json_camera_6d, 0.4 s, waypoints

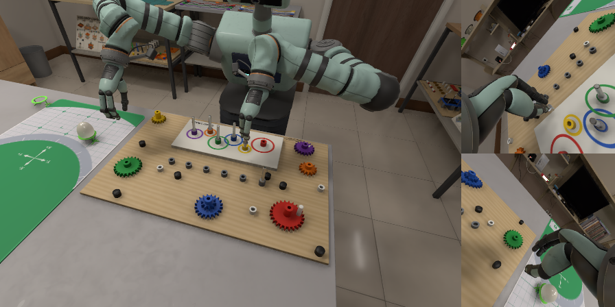R -289 -110 635, -3 74 67, -29 64 -71, 27, tips 12 19 104, 20 59 105, 6 59 106. L 40 -51 624, -4 75 66, 29 -63 72, 1, tips 13 -32 105, 20 -43 106, 6 -48 106. Base. Camera 482, 3 -74 -67
{"right": {"position": [-0.289, -0.110, 0.635], "rotation": [0.955, 0.218, -0.200, -0.294, 0.636, -0.713], "gripper": 0.027, "thumb": [0.012, 0.019, 0.104], "index": [0.020, 0.059, 0.105], "middle": [0.006, 0.059, 0.106]}, "left": {"position": [0.040, -0.051, 0.624], "rotation": [-0.957, -0.220, 0.190, 0.288, -0.627, 0.724], "gripper": 0.001, "thumb": [0.013, -0.032, 0.105], "index": [0.020, -0.043, 0.106], "middle": [0.006, -0.048, 0.106]}, "base": [0.000, 0.000, 0.000]}

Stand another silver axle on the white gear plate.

{"right": {"position": [-0.289, -0.110, 0.635], "rotation": [0.955, 0.220, -0.199, -0.295, 0.636, -0.713], "gripper": 0.027, "thumb": [0.012, 0.019, 0.104], "index": [0.020, 0.059, 0.105], "middle": [0.006, 0.059, 0.105]}, "left": {"position": [0.042, -0.062, 0.659], "rotation": [-0.957, -0.218, 0.191, 0.288, -0.636, 0.716], "gripper": 0.000, "thumb": [0.013, -0.034, 0.104], "index": [0.020, -0.042, 0.106], "middle": [0.005, -0.046, 0.105]}, "base": [0.000, 0.000, 0.000]}
